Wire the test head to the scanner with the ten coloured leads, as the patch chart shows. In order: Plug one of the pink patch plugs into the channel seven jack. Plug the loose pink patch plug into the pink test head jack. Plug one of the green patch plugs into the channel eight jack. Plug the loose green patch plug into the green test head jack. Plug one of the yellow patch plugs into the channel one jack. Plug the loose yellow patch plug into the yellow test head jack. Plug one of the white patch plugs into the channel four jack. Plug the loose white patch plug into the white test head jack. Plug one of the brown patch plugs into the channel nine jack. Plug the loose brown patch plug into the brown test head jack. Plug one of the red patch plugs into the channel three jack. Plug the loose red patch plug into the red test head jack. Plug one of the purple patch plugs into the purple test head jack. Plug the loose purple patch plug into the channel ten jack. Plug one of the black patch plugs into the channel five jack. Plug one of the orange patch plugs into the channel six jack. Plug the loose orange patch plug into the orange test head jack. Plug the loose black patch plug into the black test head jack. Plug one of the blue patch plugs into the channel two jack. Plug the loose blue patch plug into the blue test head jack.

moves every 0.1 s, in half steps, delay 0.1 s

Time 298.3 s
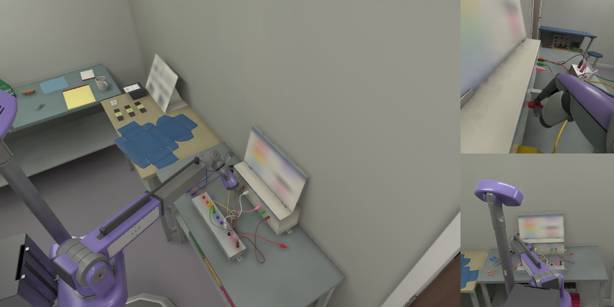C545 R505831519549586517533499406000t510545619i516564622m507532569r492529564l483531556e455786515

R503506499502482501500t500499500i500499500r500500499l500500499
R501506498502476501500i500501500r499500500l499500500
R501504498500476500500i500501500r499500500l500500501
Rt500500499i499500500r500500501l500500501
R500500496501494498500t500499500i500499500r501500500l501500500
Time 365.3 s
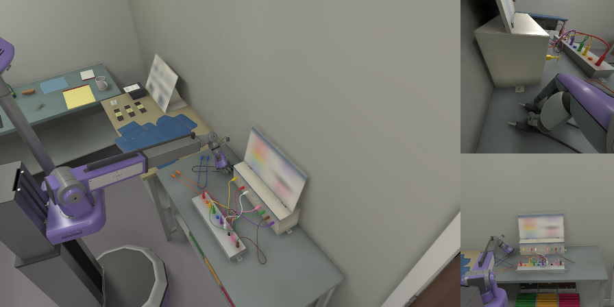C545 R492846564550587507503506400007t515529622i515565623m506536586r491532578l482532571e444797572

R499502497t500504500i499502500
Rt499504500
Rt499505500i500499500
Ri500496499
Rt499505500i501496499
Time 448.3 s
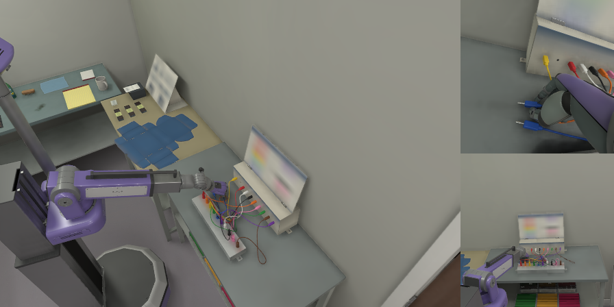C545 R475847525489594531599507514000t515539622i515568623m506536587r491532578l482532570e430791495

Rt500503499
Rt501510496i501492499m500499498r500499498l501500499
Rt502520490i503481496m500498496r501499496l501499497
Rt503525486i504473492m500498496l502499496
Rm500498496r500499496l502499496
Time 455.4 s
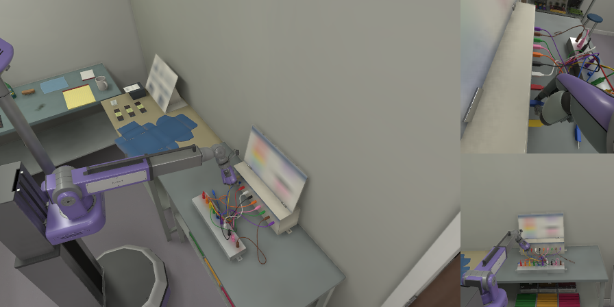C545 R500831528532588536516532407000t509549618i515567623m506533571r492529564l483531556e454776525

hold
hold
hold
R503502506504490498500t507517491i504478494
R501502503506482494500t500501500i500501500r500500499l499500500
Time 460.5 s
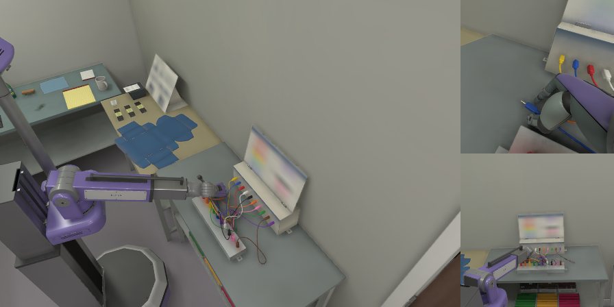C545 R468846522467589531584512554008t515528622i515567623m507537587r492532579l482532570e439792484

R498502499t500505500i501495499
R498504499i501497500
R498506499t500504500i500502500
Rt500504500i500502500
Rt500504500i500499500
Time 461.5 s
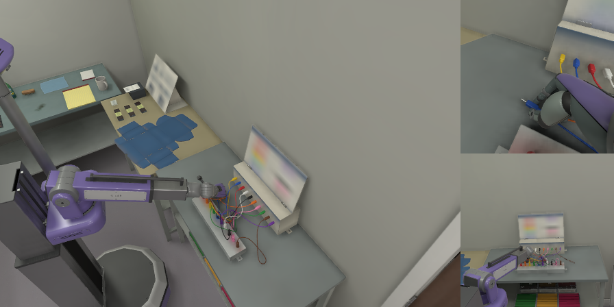C545 R468847522467589531584512554000t515537622i516562622m507537587r492532579l482532570e439793484

Rt503525488i504474491m500498496r500499496l502499496
Rt503522489m500498496r500499496l502500496
Rt503525488i503473489m500498496r500499496l502500496
Rt504525488i502474490m500498496r500499496l501499496
Rm500498496r500499496l501499496
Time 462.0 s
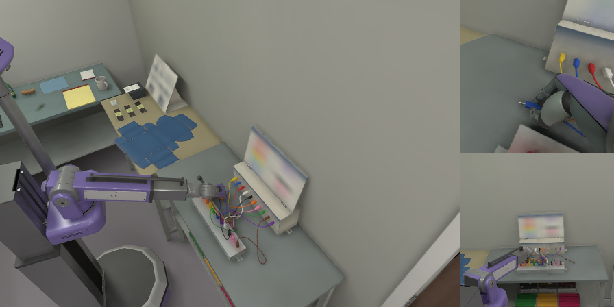C545 R468847522467589531584512554000t514540621i519560622m506535583r492530573l484531564e439793484

Rm500499496r500499496l500499496
R500498500t506526487m500499496r500499496
R501494503m500499496r500499496l500500498
R500488507i504475490m501499496r500499496l500501498
R497476517t506519492i502483494m501499496r500500496
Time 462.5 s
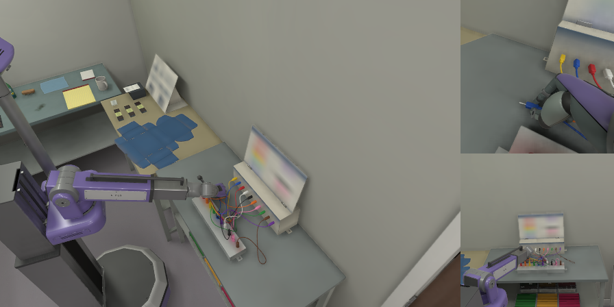C545 R468847522467589531583512554000t513539621i517560622m506534579r492529568l483530559e439793485

R496466528t505512496i501490497m500499496r500500496l500501498
R490464541m500499496
R485466554t503511496m500499496r500500497
R481474561m500499496l501500501
R480478562
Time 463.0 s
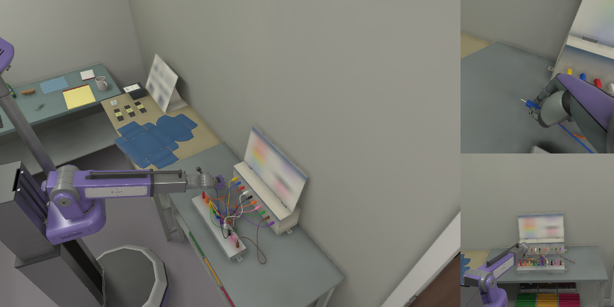C545 R466840531467589531584512554000t516539622i516562622m507533573r492528564l483531556e437787492

R480480562t502514494i502485496m500500498
R478480561t502513495i502487496
R477480563t502511496i502488497
R478482561t502512495i502487496
R478482561
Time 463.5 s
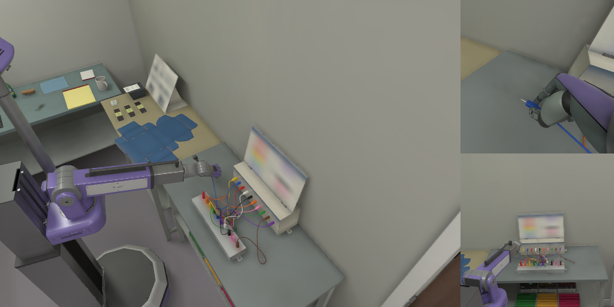C545 R461834548467589530584512554000t516539622i516562622m507532570r492528564l483531556e433783505

R478480561t501511496i502488497
R481480556
R484484548t501513495i502487497
R488490532
R491492520t502511496i502488497
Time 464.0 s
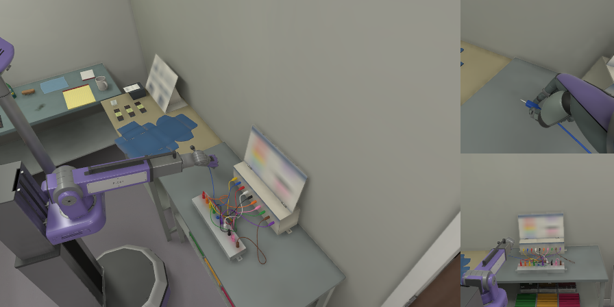C545 R456830563467589530583512554000t515539622i516561622m507532570r492528564l483531556e429779517

R496494507
hold
hold
R498494492499502497500
R496490484498504492500
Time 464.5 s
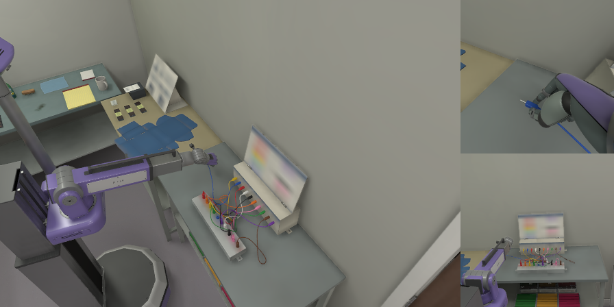C545 R456830564467589531584512554000t516539622i517561622m507532570r492528564l483531556e428779520

R493480473492508482500
R492472463488510472500
R492466454485512459500t502514495i501488497
R496464451483514449500t502517493i501485496
R514462460484512440500t503519491i503482494
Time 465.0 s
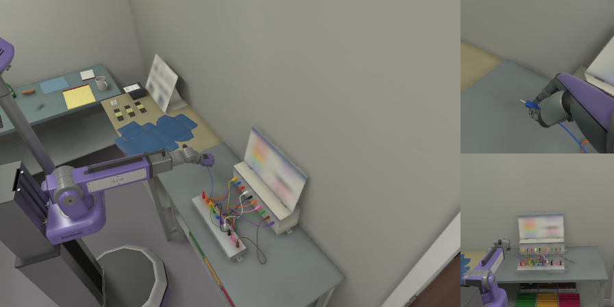C545 R455824556491597524589496546000t515539622i516560622m507532570r492528564l483531556e417774516

R535462472484506435500t503522489i503480493
R546466476484500433500t504524488i504477492
R544468472486494432500t504525487i505474490
R534472462488484433500
R526476451489478436500
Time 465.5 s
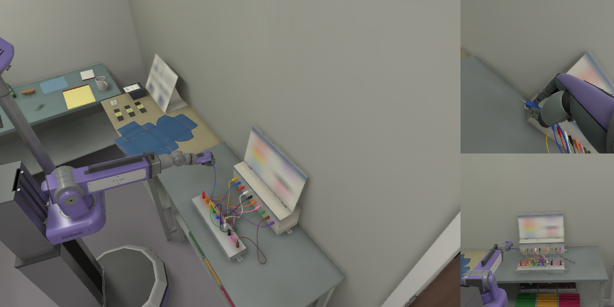C545 R466816548545589512575455548000t515540621i516561622m507532570r492528564l483531556e404777514

R516482452490478453500
R507488460492480470500
R503492467493480480500
R502494469491482483500
R503492467492482482500
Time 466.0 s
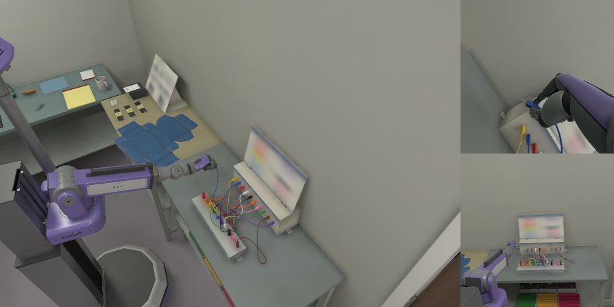C545 R469811539569571517547439563000t515540621i516561622m507532570r492528564l483531556e402784501

R506486455487472479500t503519492i504480494m500500499
R506484439481458477500t503520491i504479493
R503484428472448484500t503522489i504476491l500500501
R500486424466444492500t504526487i501474490
R495488425458444505500t506525487
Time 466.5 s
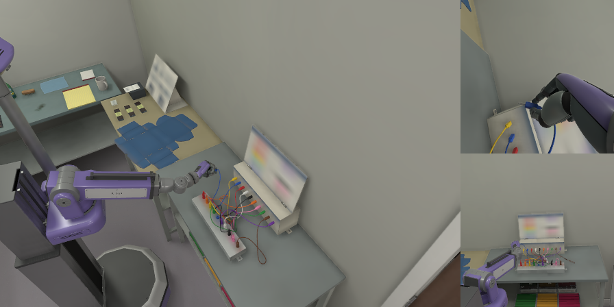C545 R470808526572563529513446583000t513540622i518560622m507532570r492528564l483531556e408784484

R490490429452448519500
R481490433446456529500t508526487i503475490
R471490435441462533500
R460490433440468532500
R453492429445474526500
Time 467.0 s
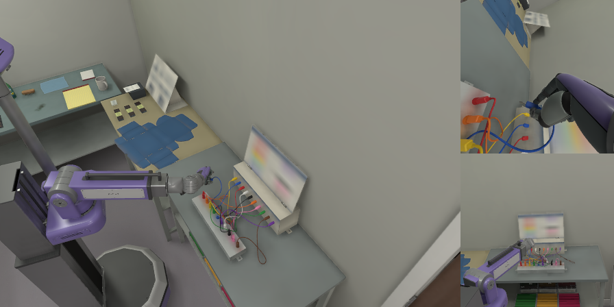C545 R464807509546586521482486597000t515539622i516560622m507532569r492528564l483531556e423766470

R465496422465474505500
R485500415488472481500
R502506418511478458500
R509508424527488442500
R513512426529498434500
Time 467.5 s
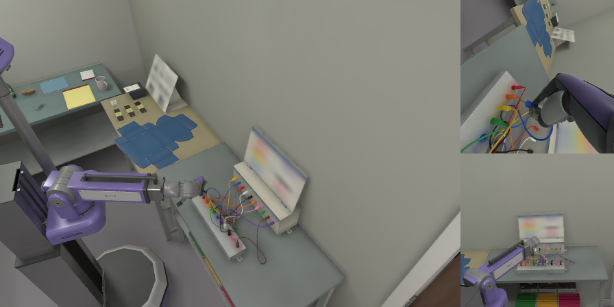C545 R459807489554582518463504593000t516539622i516560622m507532569r492528564l483531556e422760459

R515518426525504433500
R518538429515508442500
R521558436508510454500
R519572460504508472500
R513574482
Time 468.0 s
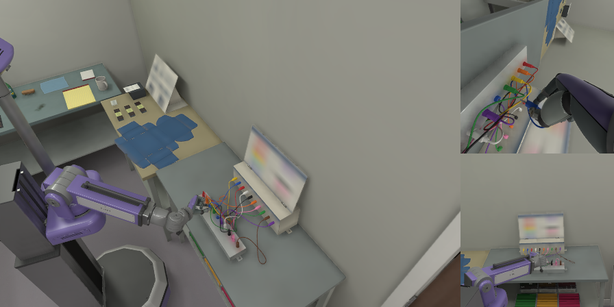C545 R465815472586544526469505595000t516539622i516560622m507532569r492528564l483531556e409780440

R508558498499502497500
R503538502
R501516503t503529486i505474490
Rt502523490i504480493
R500500500t501515495i502488497l501500500
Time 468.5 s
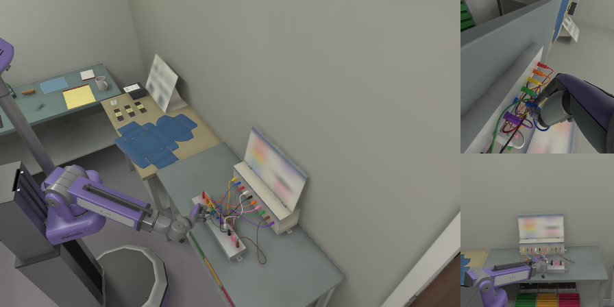C545 R467826471588541525471506595000t515540622i516560622m507532569r492528564l483531556e410792439

hold
hold
hold
hold
R503498502502500501500
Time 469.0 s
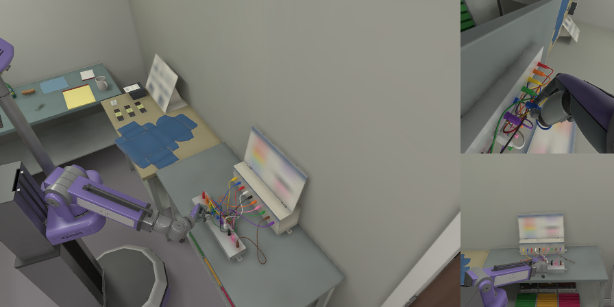C545 R467826471588541525471506595000t514539623i516561622m507532570r492528564l483531556e410792439

R510500506505500503500
R519502511510500506500
R526502515512500507500
R522502513510500506500
R516502509509500505500
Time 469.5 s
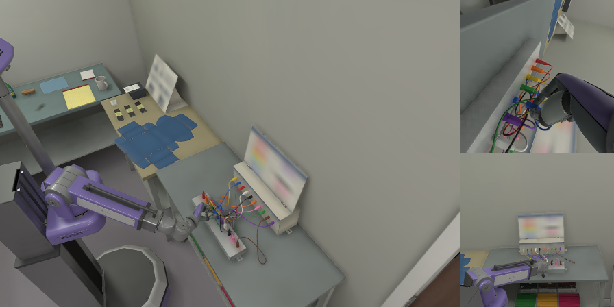C545 R471827474586543527470498596000t514539623i516560622m507532570r492528564l483531556e414793439

R507500504
hold
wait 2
R498502499
R498506499
R498510499
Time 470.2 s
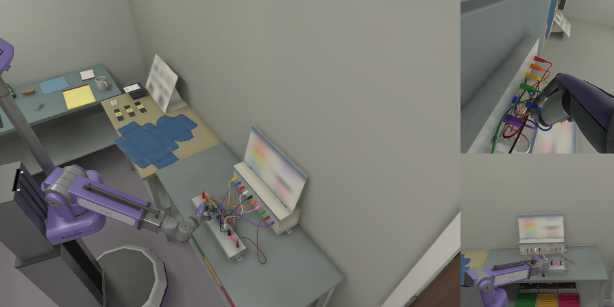C545 R472827475585544529471495595000t514539623i516560622m507532570r492528564l483531556e416794439

R500510500
R500510500
R499510502
R498510499
R500510500t504517493i502486496l500500501
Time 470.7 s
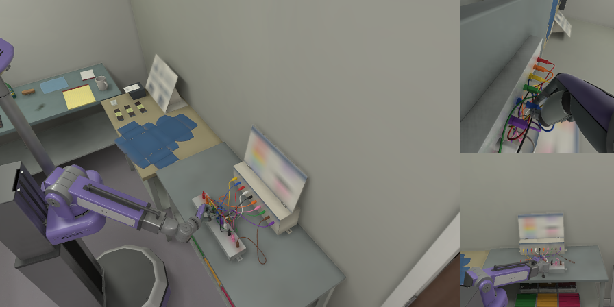C545 R472830475585544529471495595000t513539623i516560622m507533570r492528564l483531556e417797440

R500498500t504520492i502483495
Rt505522491i503482494
hold
Ri503482494l501500501
hold
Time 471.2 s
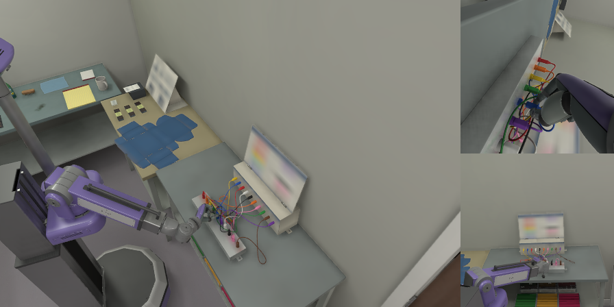C545 R472830475585544529471495595000t513540623i516561622m507533570r492528564l483531556e417797440

hold
R498500499502500501500t504522490i503480494
R499504497506500501500t505531483i505471488m500500501r499501499
R501506498510500503500t506533481i506468486
R502510497512500503500t505525488i504477492m500500499
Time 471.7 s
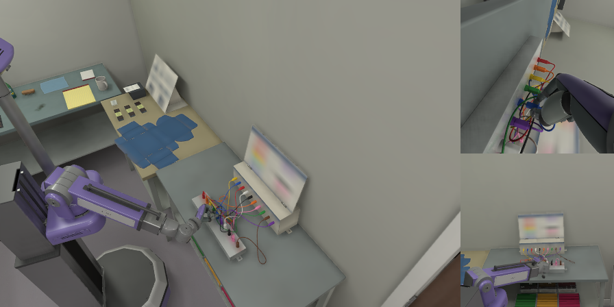C545 R472830475585544529471493595000t513540622i516560622m507533570r492528564l483531556e417798439

R504512498514500504500t506526487i504476491
R505512496516500505500t507529484i505471488
R504514498515500506500t508533482i506467486
R504514498513500505500t509536478i507463482r500500499
R504516498511500504500t511538475i508460479
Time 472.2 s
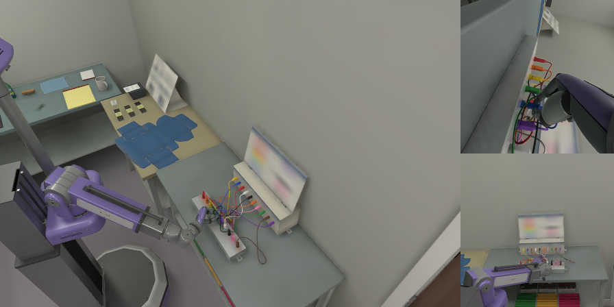C545 R472832474583543535471479593000t509542621i516561622m507533570r492529564l483531556e418803436

R506516497511500504500t513539474i509458478
R507516495509500505500m500500499
R507518495505500503500t514537475
R506518497
R505514499502502501500
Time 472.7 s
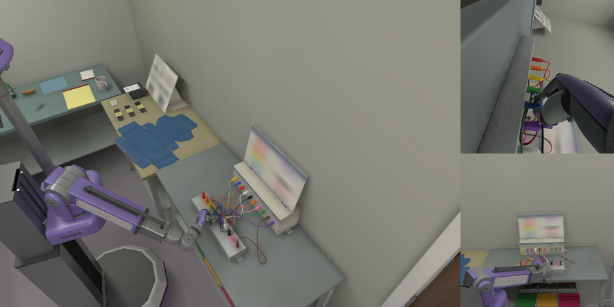C545 R472834474582542539471471591000t508544620i516563622m506533570r492529564l483531556e420807434

hold
hold
R505510499497500501500
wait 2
R504506500489500498500t512532480i508459481m501500501r499500500l500500502
R506502501481500496500t509514492i504475492m501500506r499501504l501499505
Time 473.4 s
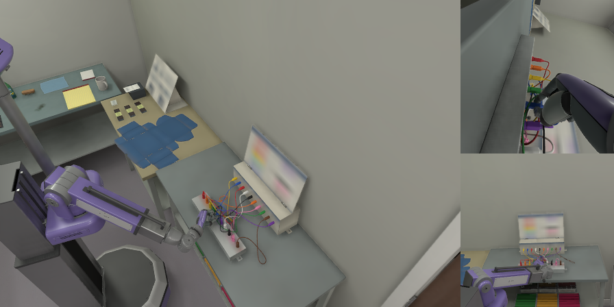C545 R472834474582541540471469591000t508545620i516563622m506533570r492529564l483531556e420808434

R505500503476500493500t508492500i501495499m500502512r500501506l500500509
R504498500476502493500t506485502i499503501m499503515r500502512l500502512
R503500499484502495500t506484502i499504501
Rm500502506
Rt501496500i500502500
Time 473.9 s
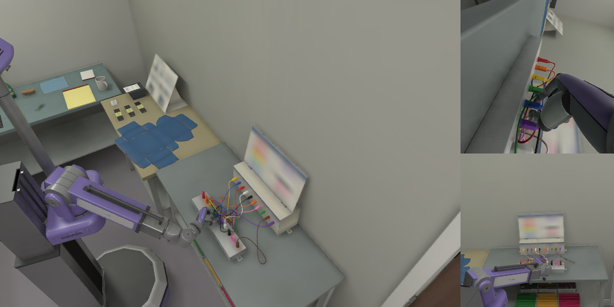C545 R473834474584543533471485594004t515532622i515566623m506536584r492530576l482532568e419803437

Rt499500500l500500502
Rm500500501
hold
Ri500499500
R501500503
hold
Rt499499501i500499500
hold
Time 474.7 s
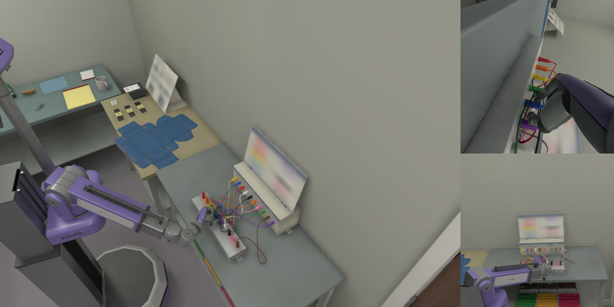C545 R473834474584543533471485594008t515529622i515567623m506536587r492531578l482532571e419803437

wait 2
R490496494
R477490489
R455478481
R443462471499500497500t500500499
R462436462498504492500
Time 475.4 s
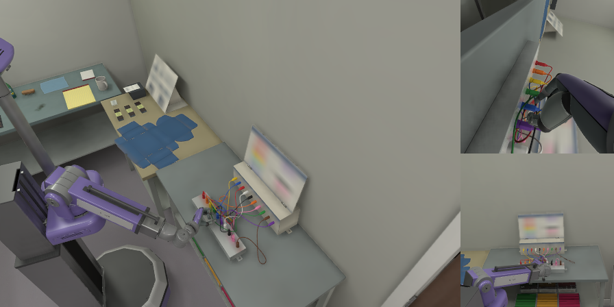C545 R467831472584543533471485595008t514528623i515567623m506536587r492531578l482532571e414801436

R497412457495506485500
R524398454494508483500
R528398452493508480500
R508414458496508484500
R483436469497508489500
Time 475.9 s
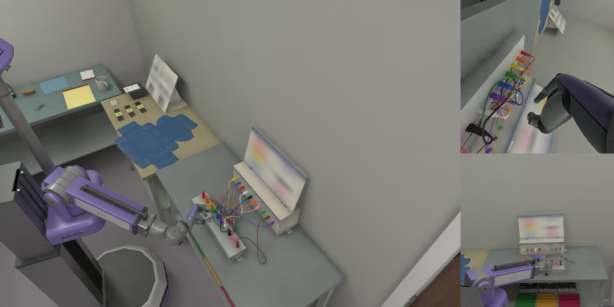C545 R468809460591534526474494596008t515528622i515567623m506536587r492531578l482532571e408785429

R482458480498506492500
R495472485
R503484490
R502494497499500497500
hold
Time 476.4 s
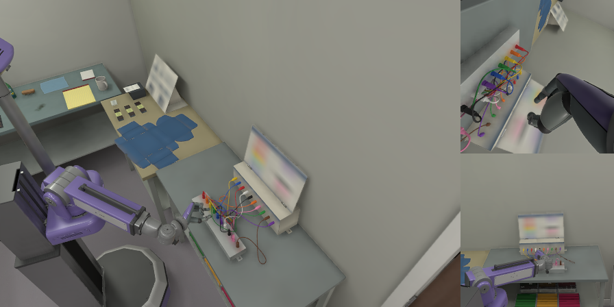C545 R466800456593530523477496597008t515528622i515567623m506536587r492531578l482532571e404777427

hold
hold
hold
hold
hold
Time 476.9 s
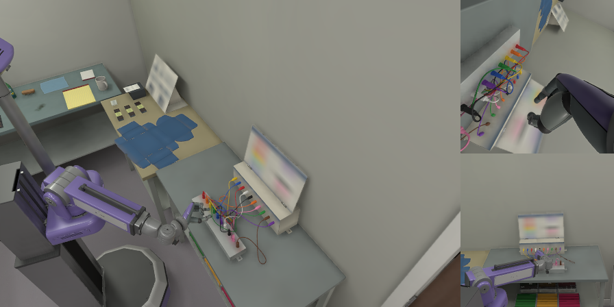C545 R466800456593529523477497597008t515528622i515567623m506536587r492531578l482532571e404777427

hold
hold
hold
hold
hold
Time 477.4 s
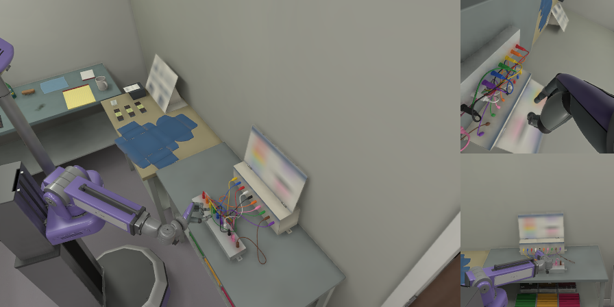C545 R466800456593529523477497597008t515528622i515567623m506536587r492531578l482532571e404777427

done
